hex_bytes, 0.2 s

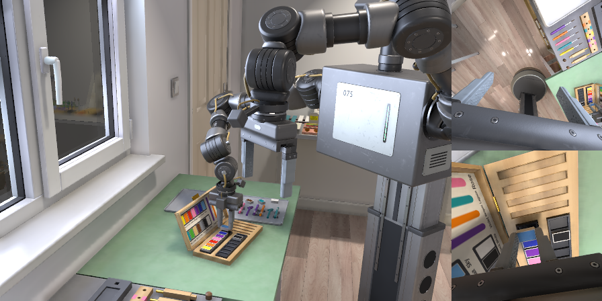R 12 704 1427, 0 100 0, 89 0 -45, 30. L 82 298 795, 0 100 0, -53 0 85, 110. Base. Camera 756, 1 29 96, 100 -2 0

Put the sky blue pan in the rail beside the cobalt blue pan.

7F0820829800800800C05800800800800800800000800800800
